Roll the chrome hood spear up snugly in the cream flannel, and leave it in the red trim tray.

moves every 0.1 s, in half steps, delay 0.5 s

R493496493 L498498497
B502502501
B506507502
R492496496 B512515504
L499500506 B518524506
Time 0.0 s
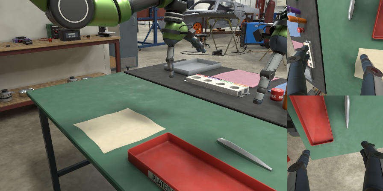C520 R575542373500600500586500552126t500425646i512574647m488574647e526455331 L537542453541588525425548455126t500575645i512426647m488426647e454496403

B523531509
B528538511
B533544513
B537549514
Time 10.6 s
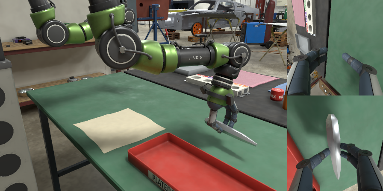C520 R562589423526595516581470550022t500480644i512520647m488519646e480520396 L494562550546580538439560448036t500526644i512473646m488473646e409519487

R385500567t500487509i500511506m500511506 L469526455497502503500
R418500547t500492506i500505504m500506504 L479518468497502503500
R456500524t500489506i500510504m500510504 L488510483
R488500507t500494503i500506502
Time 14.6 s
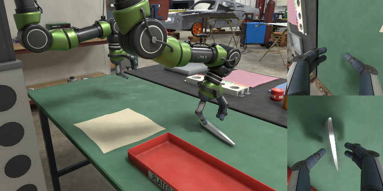C520 R563596449516598506593482532047t500467646i512532646m488532646e499516409 L482572536544581538440559445043t500531646i512471646m488471646e398522474

R507540502495494510500
R510544503495494510500
R510538503
R510524503
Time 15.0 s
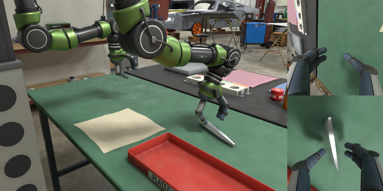C520 R563596449517598506593482532047t500467646i512532646m488532646e499516409 L482572537544581538440559445043t500531646i512471646m488471646e398522474

R512510504
R512500504
R512494504
R513488506
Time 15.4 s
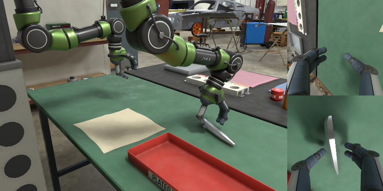C520 R565603450511599504593489535047t500467646i512532646m488532646e507512413 L482572537544581538440559445043t500531646i512471646m488471646e398522474

R513486506
R515486505
R512488504t500502499
R510490503
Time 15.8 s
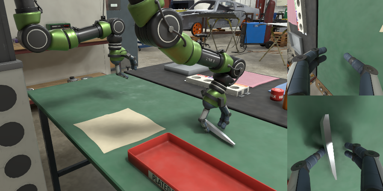C520 R566605450510599504593489535048t500466646i512532646m488532646e510510415 L482572537544581538440559445043t500531646i512471646m488471646e398522474

R505494502
hold
hold
Rt500501500
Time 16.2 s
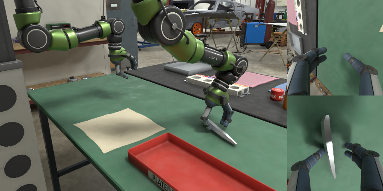C520 R569603451510599504593489535049t500466646i512532646m488532646e513508416 L482572537544581538440559445043t500531646i512471646m488471646e398522474

hold
hold
R495498498500502496500t500499500i500495500m500495500
R488498496504502492500
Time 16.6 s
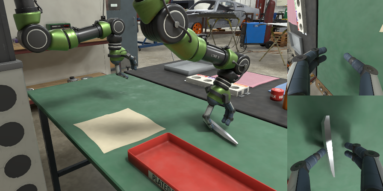C520 R570603452510599504593489535047t500467645i512532646m488532646e514508417 L482572537544581538440559445043t500531646i512471646m488471646e398522474

R480498492507504485500
R476498492508504480500i500495500m500496500
R478502491508504476500i500495500m500496500
R483508494508502476500t500504500i500498500m500498500
R488512496508502480500t500514498i500492498m500492498
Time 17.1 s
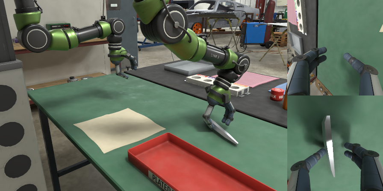C520 R570603452512599504593487535045t500467645i512529646m488528646e512509416 L482572537544581538440559445043t500531646i512471646m488471646e398522474

R493510498505500485500t500504500i500499500m500499500
R497506499503500490500t500503501
Rt500503500i500497500m500498500
Rt500514496i500489497m500489497
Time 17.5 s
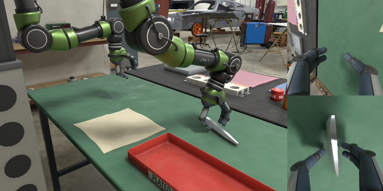C520 R567603451522597508592476532041t500467645i512524646m488525646e503514411 L482572536545581538440559445043t500531646i512471646m488471646e398522474

R497498499t500502500i500499500m500499500
Ri500505501m500504501
Rt500495502i500507502m500507502
Ri500504501m500504501
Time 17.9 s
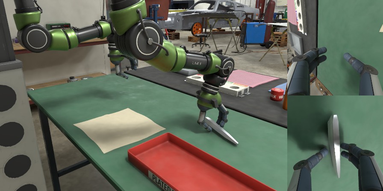C520 R567605451531595510589468531030t500474645i512522646m488522646e496517407 L482572537544581538440559445043t500531646i512471646m488471646e398522474

Rt500507500i500495500m500493500
Rt500502500i500498500m500498500 L497500497
R499500498t500511496i500491497m500491497 L493502494498500501500
Rt500499500i500495500m500495500 L491504488499502503500
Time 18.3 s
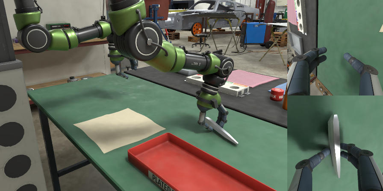C520 R566605451531594510589467531028t500477645i512522646m488522646e496517407 L482572537544581538440559445043t500531646i512471646m488471646e398522474

Rm500500501 L488506485
Rt500506498i500496499m500496499 L487506483499502503500
R497500499t500518492i500489495m500489495 L486508484497502503500
Rt500527486i500482491m500481491 L487506483497502503500
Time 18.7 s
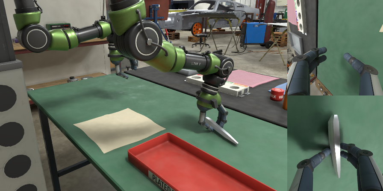C520 R566605451531595510589467531021t500480645i512519646m488518646e496517407 L482572536544581538440559445043t500531646i512471646m488471646e398522474

R498494501t500525488i500482492 L487508481497502503500
R496484501i500482492m500481492 L487508481497502503500
R490470502 L485508482497502503500
R478456504502500499500t500520491i500481492 L483508483497502503500
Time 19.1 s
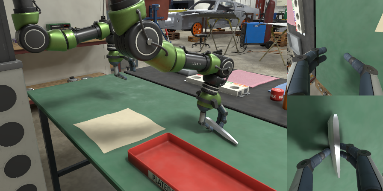C520 R567605451531595510589467531017t500482644i512517646m488516646e496517407 L480573534543582537439557445043t500531646i512471646m488471646e396522473

R463442505501500497500i500481492m500482493 L485506482498502505500
R450432508 L485506482498502505500
R438430510500500496500 L486506484497502503500
R428434514502498495500 L486508484497502503500
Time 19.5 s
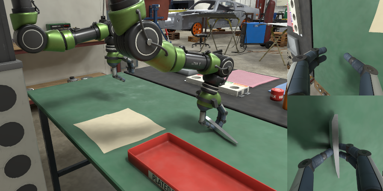C520 R566603451531595510589467531009t500488642i512515645m488514645e495517407 L478575531542584535437555445043t500531646i512471646m488471646e395522472

R415448517501494497500t500520491i500480492m500482492 L486508484497502503500
R401466520502490499500 L485508482497502503500
R389482522500488500500 L485508482497502503500
R379490524500486500500 L487508481497502503500
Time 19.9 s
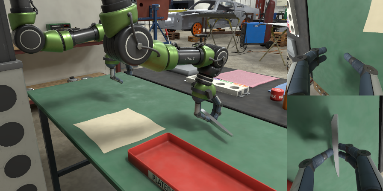C520 R559593452532594511589466531009t500487642i512514645m488513645e487520403 L476576528540585533435552445043t500531646i512471646m488471646e393522471

R374494523501484502500 L487506481497502503500
R372496524501484502500 L487506481499502503500
R374496524499484503500 L487506481499504503500
R374496524499484503500 L487508481499504503500
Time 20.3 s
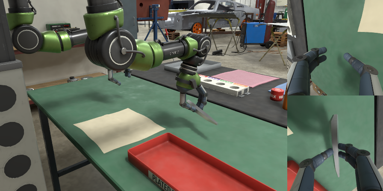C520 R544586456533594513587465535009t500487643i512514646m488513645e476521397 L474578525539587531433550445043t500531646i512471646m488471646e392522470

R374496524499484503500 L487508481497504503500
R374498524501484502500 L486508484497502503500
R375496525501484502500i500480490 L487508483499502503500
R372496524501484502500 L487508481499502503500
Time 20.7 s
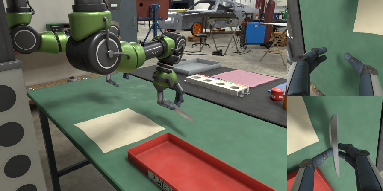C520 R522586460532594515584465542009t500487643i512514646m488513645e469522389 L472579522538588530432548445043t500531646i512471646m488471646e390522469

R375496525499484503500 L487508481499502503500
R377496525500484504500 L487506483499502503500
R394496520500486504500 L488506485499502503500
R418496516501488502500 L491504488
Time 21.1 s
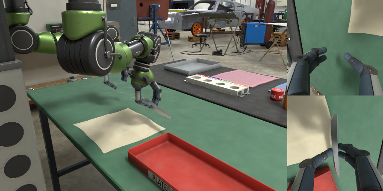C520 R501585464529594517579466550009t500487643i512514646m488513645e468521383 L469581520537589528430546446043t500531646i512471646m488471646e388521468

R450498510 L493502492
R474498505
hold
R497498499501500502500
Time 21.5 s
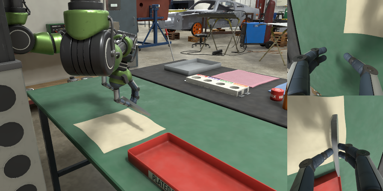C520 R481585468527594519575467557009t500487643i512514646m488513645e470521382 L468582517536590527428544446043t500531646i512471646m488471646e387521467

hold
hold
hold
hold
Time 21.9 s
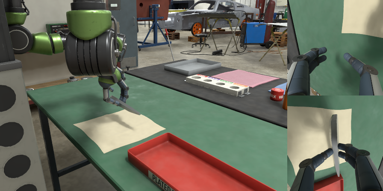C520 R474585470526594520573467560009t500487643i512514646m488513645e471521383 L467583516535590526428544446043t500531646i512471646m488471646e386521466

L499498496
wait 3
R499504496497498503500 L499506498497500503500
R498512494494498507500t500520490i500479489m500483492 L499516498496500506500
R496524491487496516500 L502532499492500512500
R496536489482496522500 L504544500489500515500
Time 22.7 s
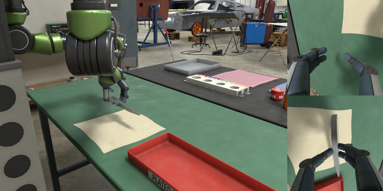C520 R474585470525595520573467560009t500487643i512514646m488513645e471521383 L467583516535590526428544446043t500531646i512471646m488471646e386521466

R493546488478494525500 L504544500489500515500
R496550491478496525500 L504534499490500512500
R497548493478496525500 L501520497
R499542496479498525500
R499534498481500522500
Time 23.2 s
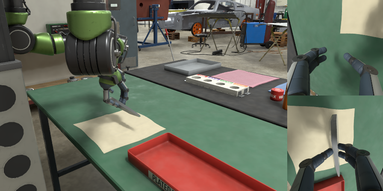C520 R474588469520597516574474562009t500487643i512514645m488513645e471521386 L467586516531592524426539445043t500531646i512471646m488471646e390522469

R500526500482500520500
R500518500487500516500
R500510500492500512500
hold
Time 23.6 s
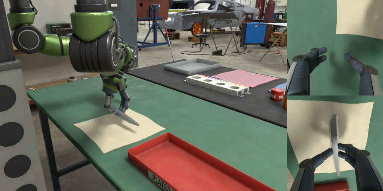C520 R473597467504600504575494566009t500487643i512513645m488513645e472522395 L468592516525595518424531443043t500531646i512471646m488471646e394522471

R499500498
R499498498498500501500
hold
hold
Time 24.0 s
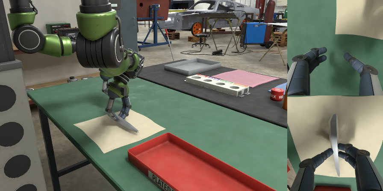C520 R473602467493600494575509566009t500487643i512513645m488513645e473521402 L467592516525595518424531443043t500531646i512471646m488471646e394522471

hold
hold
R497500499t500515494i500484492m500487495
Rt500505498i500494498m500496499
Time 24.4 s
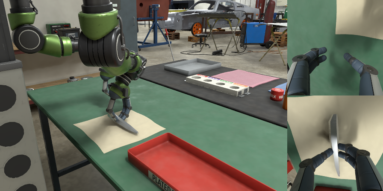C520 R473602467491599492574512566009t500487643i512513645m488513645e474521403 L467592516525595518424531443043t500531646i512471646m488471646e394522471

Rt500499500i500501500m500501500
Rt500498500i500502500m500502500
R499498498t500497500i500504500m500503500
Rt500496500i500504500m500504500
Rt500489501i500511500m500511500
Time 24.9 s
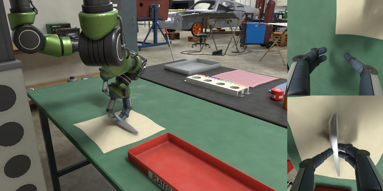C520 R473602467491599492574512566009t500487643i512513645m488513646e474521404 L467592516525595518424531443043t500531646i512471646m488471646e394522471

Rt500489502i500510501m500511501
Rt500491502i500508501
Rt500495501
Ri500502500m500502500
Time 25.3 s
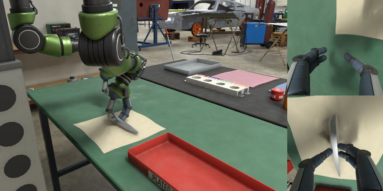C520 R473602467491599492574512566015t500484643i512516646m488516646e474521404 L467592516525595518424531443043t500531646i512471646m488471646e394522471

hold
hold
R499496498502500499500
R499494498503500497500
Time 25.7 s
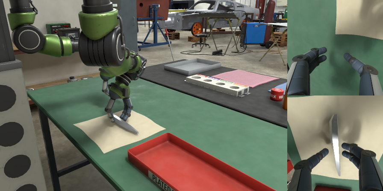C520 R473602467491599492574512566036t500473645i512526646m488526647e474521404 L467592516525595518424531443043t500531646i512471646m488471646e394522471

R501486497509500490500
R502482499513500484500
R508478504516500481500
R512480510515500482500
R522484518512500487500
R525490522507500491500
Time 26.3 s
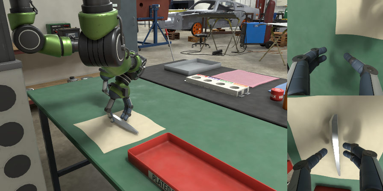C520 R473602467491599493574511566039t500471645i512528646m488528647e473521403 L467592516525595518424531443043t500531646i512471646m488471646e394522471

R523494521
R516498515503500497500
R509498507
hold
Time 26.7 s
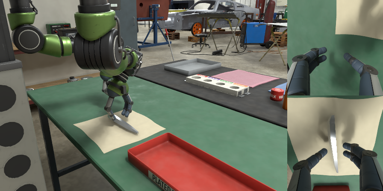C520 R475599469502600501575497566039t500471645i512528646m488528647e472522397 L467592516525595518424531443043t500531646i512471646m488471646e394522471

hold
hold
hold
R497504499
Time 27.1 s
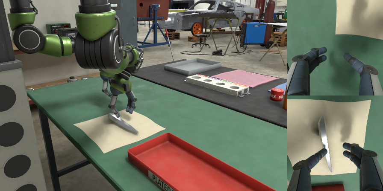C520 R479598472505600504575494566039t500471645i512528646m488528647e472521399 L468592516525595518424531443043t500531646i512471646m488471646e394522471

R499510498
R500512500
R503508501
R506504504
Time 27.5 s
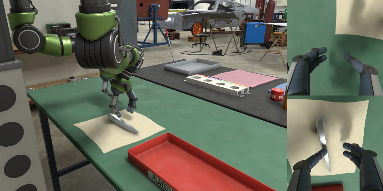C520 R479597472505600505575493566039t500471645i512528646m488528647e473521399 L467592516525595518424531443043t500531646i512471646m488471646e394522471

R509504507
R514504510
R516504513
R518506513
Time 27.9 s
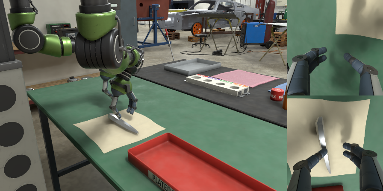C520 R479599473505600504575493566039t500471645i512528646m488528647e473521400 L467592516525595518424531443043t500531646i512471646m488471646e394522471

R518506513
R515502511
R514496508t500501501
R508490505
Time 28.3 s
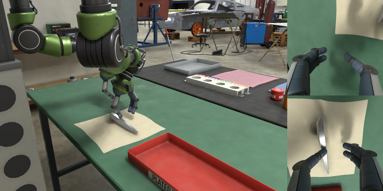C520 R481599474505600504575494566040t500470645i512528646m488528647e473521402 L467592516525595518424531443043t500531646i512471646m488471646e394522471

R506484504
R503484501
hold
Rt500500499
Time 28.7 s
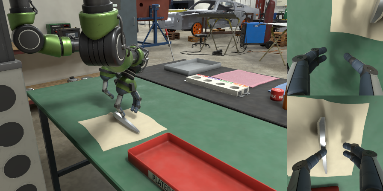C520 R483599476505600504575494566040t500470645i512528646m488528647e474521404 L467592516525595518424531443043t500531646i512471646m488471646e394522471

hold
hold
hold
R491500493501504497500t500502500i500499500m500498500
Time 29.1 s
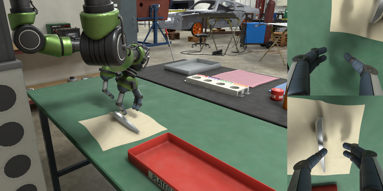C520 R485597477505600505575493566039t500471646i512528646m488528647e474521404 L467592516525595518424531443043t500531646i512471646m488471646e394522471

R482500485504508494500t500511497i500492498m500491498
R467500476507516491500t500501500i500499500m500498500
R456500469512520487500t500511497i500491498m500490498
R456508467513520484500t500498502i500500501m500501501
R462518472513514482500t500505499i500496499m500495499
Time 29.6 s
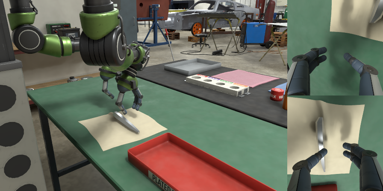C520 R484597477506600505575493566039t500471645i512528646m488528647e474521404 L467592516525595518424531443043t500531646i512471646m488471646e394522471

R476526481510508486500t500495502i500503501m500504501
R485530489507502491500
R494530496
R497528497502500499500
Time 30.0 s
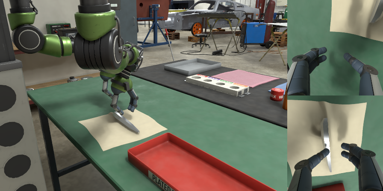C520 R478597473513599509580484557023t500480644i512521645m488520646e472522394 L467592516525595518424531443043t500531646i512471646m488471646e394522471

R499522498
R499516498
hold
hold
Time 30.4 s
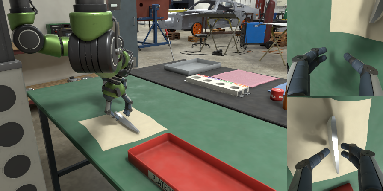C520 R475602471520597513581476554030t500476645i512523646m488523646e471522390 L467592516525595518424531443043t500531646i512471646m488471646e394522471

hold
Rt500508500i500493500m500492500
Rt500503500i500499500m500498500
Rt500511496i500492498m500491497
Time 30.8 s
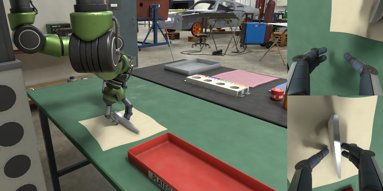C520 R475605471520597513581476554031t500475645i512524646m488524647e471522390 L467592516525595518424531443043t500531646i512471646m488471646e394522471

Rt500505500i500496500m500495500
R497500499t500503501
Rt500503499i500498499m500498499
Rt500514493i500490496m500489495
Rt500523487i500482492m500482491
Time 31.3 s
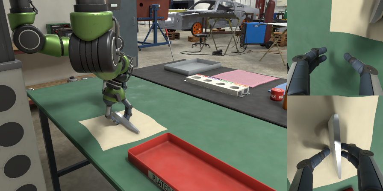C520 R475605470520597513581476554023t500480645i512520646m488520647e471522390 L467592516525595518424531443043t500531646i512471646m488471646e394522471

Rt500523488i500481493m500481492
Rt500523489i500480492m500480492
R499500498t500522489m500479492
hold
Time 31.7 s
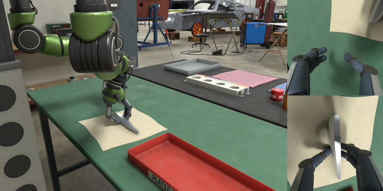C520 R475605470520597513581476554018t500483645i512518646m488518646e471522390 L467592516525595518424531443043t500531646i512471646m488471646e394522471

hold
hold
R499500498497500503500
R500498500495500508500
R503496501489500517500
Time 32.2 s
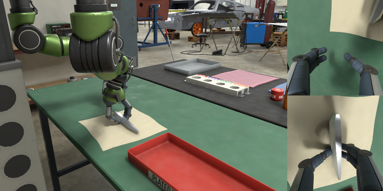C520 R475606471520597513581476554015t500485643i512517645m488517646e471522391 L467592516525595518424531443043t500531646i512471646m488471646e394522471

R504494500482498526500
R505494502478498532500
R505496502477498534500
R505496502478500532500
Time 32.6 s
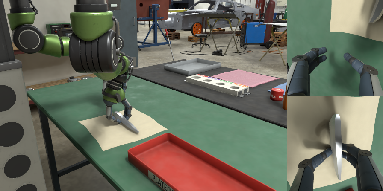C520 R475606471519598512581478554015t500485643i512517645m488517646e471522391 L467592516525595518424531443043t500531646i512471646m488471646e394522471

R505498502483500528500
R503498501488500519500
hold
R499500498497500503500
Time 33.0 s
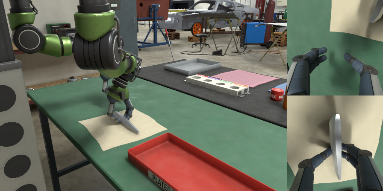C520 R476605471502600501583498556015t500485643i512517645m488517646e473521400 L467592516525595518424531443043t500531646i512471646m488471646e394522471

hold
hold
Rt500521490i500479491m500479491
Rt500516493i500484494m500484494
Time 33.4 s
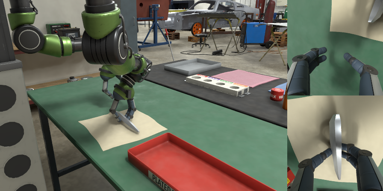C520 R476605471489599493582513556015t500485643i512517645m488517646e475520408 L467592516525595518424531443043t500531646i512471646m488471646e394522471

Rt500506498i500494498m500494498
Rt500499500i500501500m500501500
Rt500498500i500502500m500502500
Rt500498500i500503500m500503500
Rt500497500i500504500m500504500
Rt500489501i500509501m500510501
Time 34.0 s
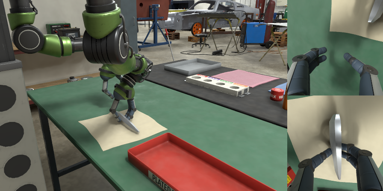C520 R476605471489599492582514556015t500485643i512517645m488517646e476520408 L467592516525595518424531443043t500531646i512471646m488471646e394522471

Rt500486501m500509500
Rt500490501i500506501m500507500
Rt500496501i500503500
Ri500502500
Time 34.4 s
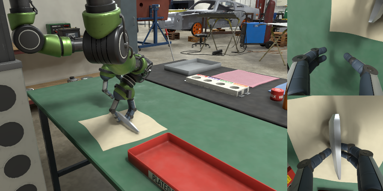C520 R476605471489599492582514556021t500481644i512520646m488519646e476520408 L467592516525595518424531443043t500531646i512471646m488471646e394522471

R503498501
R505496502
R511496507
R514494508
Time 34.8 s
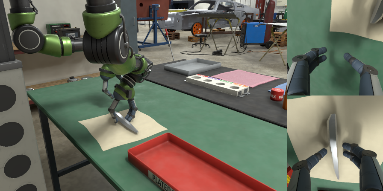C520 R476605471489599492582514556041t500470645i512527647m488528646e476520408 L467592516525595518424531443043t500531646i512471646m488471646e394522471

R514494510
R514492510
R514488510502500495500
R515480507507500489500
